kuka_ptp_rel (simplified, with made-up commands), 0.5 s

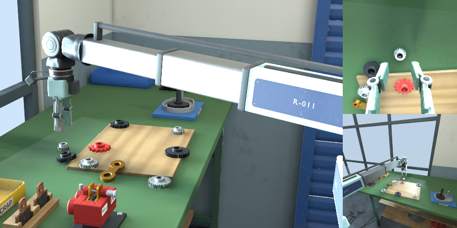R joints 19 93 196 215 0 -93 -19, 873 -283 899, 0 0 -100, 0 -100 0, 42. Torso joints 583. Base. Camera 283 982 1350, 21 -93 -29, -97 -22 2

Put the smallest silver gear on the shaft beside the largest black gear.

PTP_REL {A1 -0.02, A2 -2.55, A3 0.8, A4 0.5, A5 0.00, A6 2.55, A7 0.02}
